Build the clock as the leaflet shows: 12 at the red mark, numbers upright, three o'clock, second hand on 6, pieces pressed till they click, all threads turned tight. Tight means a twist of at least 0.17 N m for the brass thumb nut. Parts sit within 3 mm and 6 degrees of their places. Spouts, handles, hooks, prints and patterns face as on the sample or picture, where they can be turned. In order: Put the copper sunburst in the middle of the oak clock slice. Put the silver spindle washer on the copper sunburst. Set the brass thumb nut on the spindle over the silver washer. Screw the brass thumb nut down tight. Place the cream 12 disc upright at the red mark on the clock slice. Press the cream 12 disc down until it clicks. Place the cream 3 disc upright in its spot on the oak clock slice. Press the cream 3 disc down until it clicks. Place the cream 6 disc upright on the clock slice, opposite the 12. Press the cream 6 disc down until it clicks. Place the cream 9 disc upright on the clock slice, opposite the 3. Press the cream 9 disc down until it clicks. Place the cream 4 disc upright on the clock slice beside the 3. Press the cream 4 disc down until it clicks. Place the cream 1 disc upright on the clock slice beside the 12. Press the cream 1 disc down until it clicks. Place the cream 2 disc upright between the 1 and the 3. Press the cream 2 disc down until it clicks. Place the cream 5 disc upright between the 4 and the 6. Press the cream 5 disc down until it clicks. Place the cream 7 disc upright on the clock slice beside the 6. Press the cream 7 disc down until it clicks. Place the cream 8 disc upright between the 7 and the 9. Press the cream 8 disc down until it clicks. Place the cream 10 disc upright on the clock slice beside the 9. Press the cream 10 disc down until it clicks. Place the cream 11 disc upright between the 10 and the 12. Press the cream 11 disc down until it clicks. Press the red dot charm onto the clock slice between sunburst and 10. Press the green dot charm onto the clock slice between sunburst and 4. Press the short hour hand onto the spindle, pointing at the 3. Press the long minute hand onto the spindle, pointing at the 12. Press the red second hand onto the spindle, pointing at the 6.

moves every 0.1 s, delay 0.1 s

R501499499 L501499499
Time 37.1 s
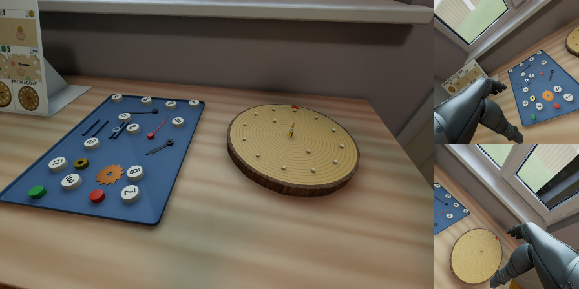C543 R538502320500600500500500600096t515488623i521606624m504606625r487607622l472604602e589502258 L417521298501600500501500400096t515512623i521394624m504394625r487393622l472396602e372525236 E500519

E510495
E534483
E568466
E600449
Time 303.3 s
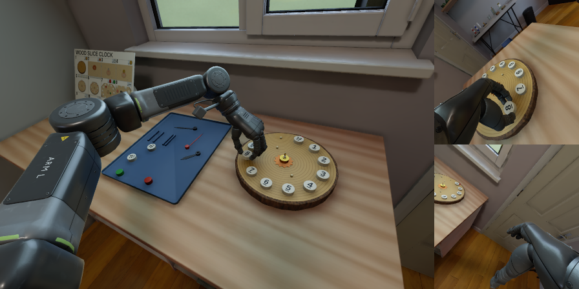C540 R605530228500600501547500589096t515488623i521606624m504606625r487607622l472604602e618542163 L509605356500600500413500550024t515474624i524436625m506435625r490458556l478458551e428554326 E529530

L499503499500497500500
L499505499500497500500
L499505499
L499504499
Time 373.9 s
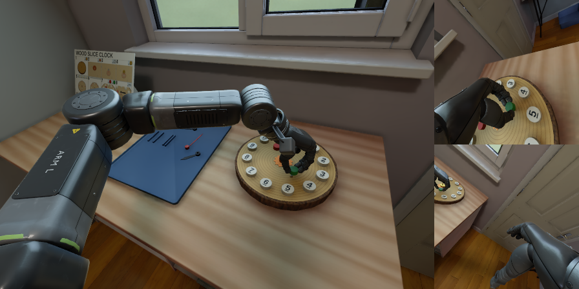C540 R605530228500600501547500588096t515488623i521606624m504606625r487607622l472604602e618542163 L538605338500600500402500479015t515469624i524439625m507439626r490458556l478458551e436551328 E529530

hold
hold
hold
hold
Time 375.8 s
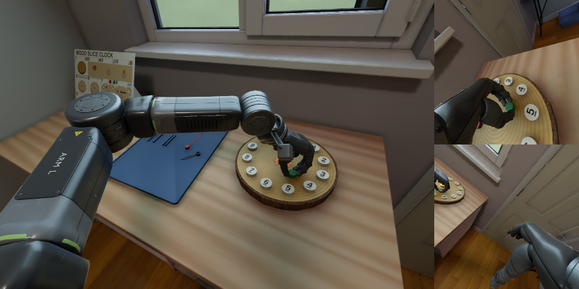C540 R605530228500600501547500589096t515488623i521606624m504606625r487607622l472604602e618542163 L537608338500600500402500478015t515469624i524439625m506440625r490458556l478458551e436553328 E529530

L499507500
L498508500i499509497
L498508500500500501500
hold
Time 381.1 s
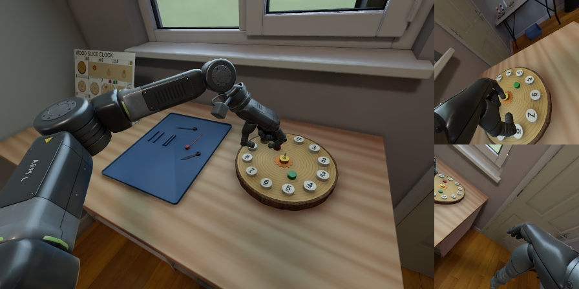C540 R605530228500600501547500589096t515488623i521606624m504606625r487607622l472604602e618542163 L515594349500600500402500520018t517477607i517431608m506456574r490460566l479461560e422553325 E529530

L455505524500525500500t500501500i500502500m501500500r500500501l501500500e499506500
L456506523500525501500m500500501
L456509523500525501500t501497500i500499501m500500501l500500501
L457510522501524500500t500495499i501504499m500500499r500500499l500500499
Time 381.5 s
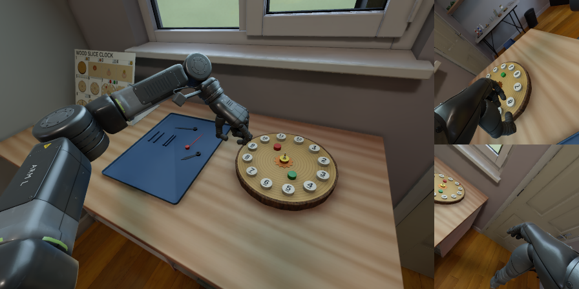C540 R606530228500600500547500589096t515488623i521606624m504606625r487607622l472604602e618543163 L497596359501600500415501552017t517476606i517433608m507456574r490460566l479461559e421557325 E529530

L458513522501523500500t500498500i500501500m500500499r499500500l499500500
L459517521501523501500t500499499i500502499
L465521518500520501500t500500501i499498500m500500501l500500501
L471523515500516501500
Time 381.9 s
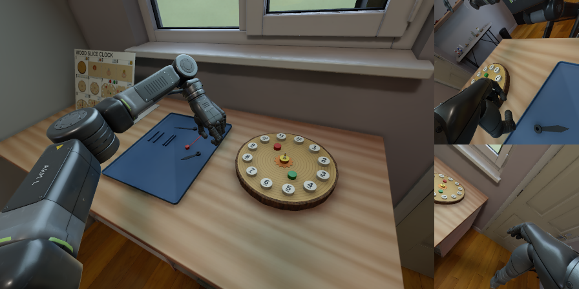C540 R605530228500600501547499589096t515488623i521606624m504606625r487607622l472604602e618542163 L480602368501600500436501577013t517473606i518435607m506456573r490460566l478461559e426559326 E529530

L479523511501512501500l501500500
L485521508501509501500r501500500e514503502
L491517504501505501500
L495513502501502501500
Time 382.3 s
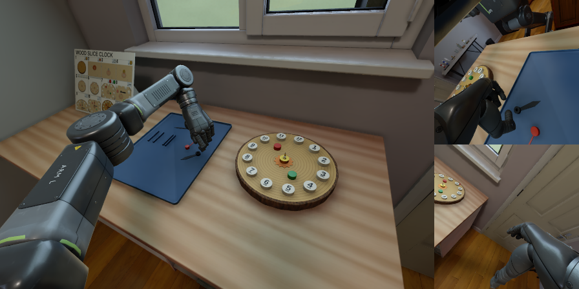C540 R605530228500600500547500589096t515488623i521606624m504606625r487607622l472604602e618542163 L470612373501600499452501588013t517473607i517433607m506457574r490460566l479461560e432562327 E529530

L499509500
L500505500
hold
hold
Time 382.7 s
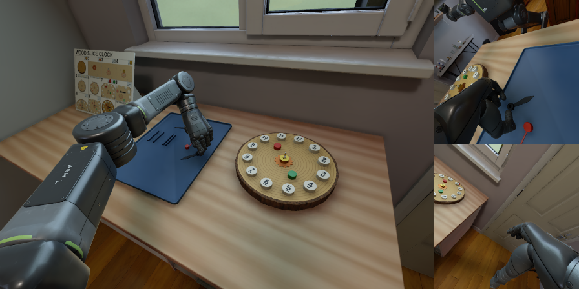C540 R605530228500600501547500589096t515488623i521606624m504606625r487607622l472604602e618542163 L469616374500600500453500588013t517473607i517433607m506457574r490460566l479461560e433563327 E529530

hold
L499499499
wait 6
L500499499
hold
hold
L500499499
hold
hold
L499500499
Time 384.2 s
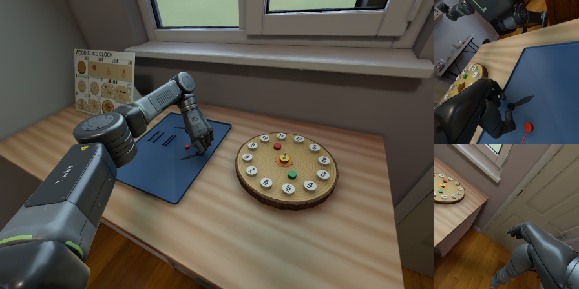C540 R605530228500600500547500589096t515488623i521606624m504606625r487607622l472604602e618542163 L469616374500600500453500588013t517473607i517433607m506457574r490460566l479461560e433563327 E529530

L499501498
L499503498
L499505499
L499507499
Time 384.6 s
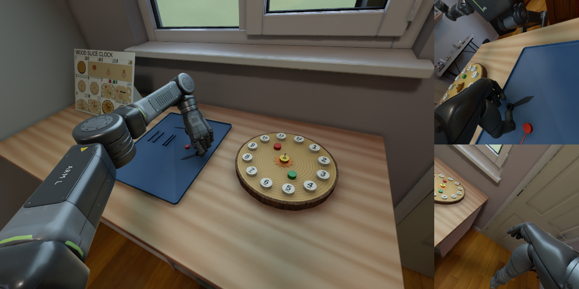C540 R605530228500600501547500589096t515488623i521606624m504606625r487607622l472604602e618542163 L469617373500600500453500588013t517473607i517433607m506457574r490460566l479461560e433564327 E529530

L500507499
L500505499
hold
L499500500
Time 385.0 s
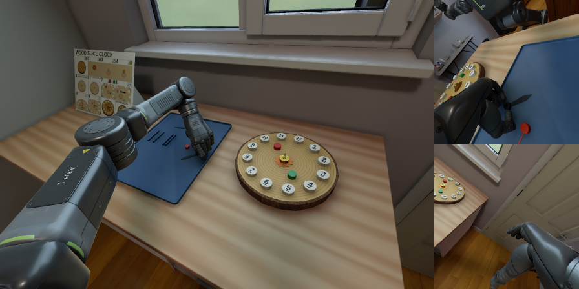C540 R605530228500600500547500589096t515488623i521606624m504606625r487607622l472604602e618542163 L469620373500600500453500588013t517473607i517433607m506457574r490460566l479461560e433565327 E529530

Lt500497500i500502501
Lt500495500i500504501
Li500505500
Li501506500
